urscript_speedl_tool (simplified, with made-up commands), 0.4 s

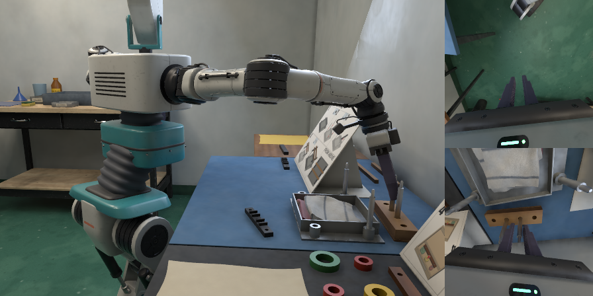R 433 300 807, 31 94 -14, 41 0 91, 24. L -281 250 1513, -5 97 24, -98 0 -18, 19. Base. Camera 1180, 0 23 97, 100 0 0

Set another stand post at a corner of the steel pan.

right: speedl(in_tool([-0.004, 0.000, -0.012, 0.00, 0.00, 0.00]), a=5)
right: rq_move(255)
left: speedl(in_tool([0.000, 0.000, 0.000, 0.00, 0.00, 0.00]), a=5)
left: rq_move(217)
set_base([0.000, 0.000, 0.000])
